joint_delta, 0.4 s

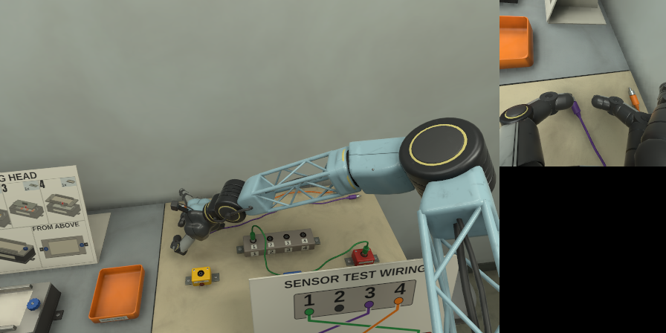R joints 19 78 57 98 100 -12 -102, 753 416 898, 21 67 -71, 98 -17 13, 28, tips 0 -27 158, 30 125 157, 0 24 160, -30 123 158. Torso joints 619. Base. Camera 169 183 1719, 72 1 -69, -3 -100 -4

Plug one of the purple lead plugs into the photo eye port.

R493497461509463539539502t500500500m500501500r500503496
